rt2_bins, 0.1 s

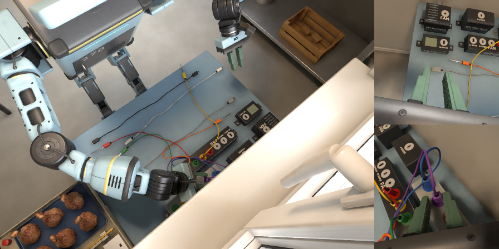R 706 -19 104, 28 65 -71, 92 -40 0, 22. L 474 333 199, 57 -7 -82, -10 -99 1, 22. Base. Camera 780 -191 991, -28 27 -92, 64 77 3

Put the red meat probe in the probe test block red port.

0 123 121 135 128 128 128 205 128 128 128 128 128 128 205 128 128 128
